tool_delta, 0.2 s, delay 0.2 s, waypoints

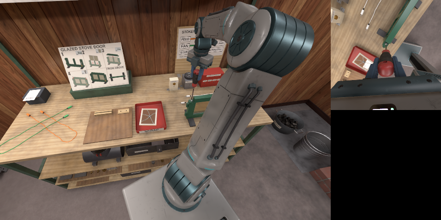R 157 419 579, 1 100 -1, 72 -1 -69, 31. Base. Head -28 50. Camera 778, 0 77 64, 100 0 0

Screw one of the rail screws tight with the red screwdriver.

R500500500501500441490 B500500500
